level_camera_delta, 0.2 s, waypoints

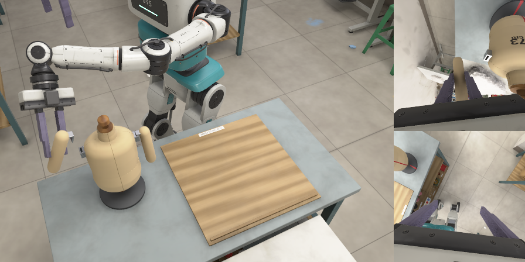R -470 649 1102, 0 100 0, -71 0 70, 128. L -372 748 588, 13 70 -70, 77 38 52, 31. Base. Camera 1078, 0 75 66, 100 0 0

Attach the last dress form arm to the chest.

R500500500500500500500 L486570537496515468490 B500500500
